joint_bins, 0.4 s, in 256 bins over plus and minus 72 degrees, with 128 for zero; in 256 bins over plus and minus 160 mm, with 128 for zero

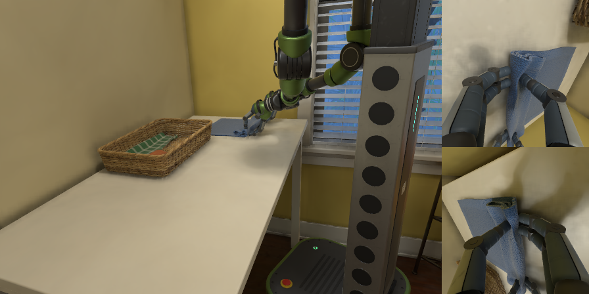R joints 19 -10 78 92 -33 76, 520 -263 804, 53 15 -83, -80 -23 -55, 10, tips 0 -15 146, 12 13 147, -12 11 147. L joints -59 11 55 -80 -70 -69, 464 -74 803, 53 15 -84, 80 24 55, 12, tips 0 15 146, 12 -16 147, -12 -14 147. Torso joints 746. Base. Camera -321 984 1220, 63 -69 -35, -75 -65 -7

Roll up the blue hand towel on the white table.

131 124 131 128 125 127 0 128 126 128 128 123 128 128 124 128 124 127 130 129 124 128 0 128 131 128 128 131 128 128 131 128 128 128 128 128
